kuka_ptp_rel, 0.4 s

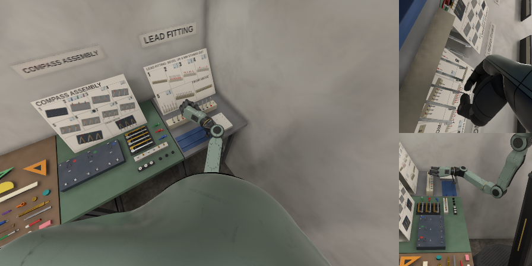R joints -4 8 95 86 -52 -149, 687 229 919, 93 35 -10, -31 90 29, 0, tips 22 42 129, 24 71 131, 8 52 89, -13 48 79. Torso joints 563. Base. Head 14 56. Camera 99 18 1531, 54 14 -83, 25 -97 0

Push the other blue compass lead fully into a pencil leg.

PTP_REL {A1 0.00, A2 0.18, A3 1.17, A4 -1.06, A5 -0.11, A6 1.72}
GRIP(0.5)
